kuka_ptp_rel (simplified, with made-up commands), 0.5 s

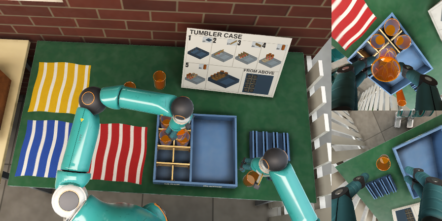R joints 94 80 -53 109 100 -100 -41, 467 -277 190, 0 0 -100, -6 100 0, 79, tips 0 -49 145, 12 47 147, -12 47 147. L joints 116 47 -69 96 -78 98 56, 477 46 212, 1 1 -100, 94 -35 0, 46, tips 0 31 145, 12 -31 146, -12 -32 146. Torso joints 423. Base. Camera 129 -93 1461, 29 17 -94, 47 -88 -1

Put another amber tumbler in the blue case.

R: PTP_REL {A1 0.04, A2 -0.08, A3 -0.02, A4 -0.06, A5 -0.03, A6 -0.04, A7 0.02}
R: GRIP(79.5)
L: PTP_REL {A1 -1.55, A2 -4.70, A3 -1.38, A4 8.11, A5 -1.97, A6 -4.05, A7 11.62}
L: GRIP(30.7)
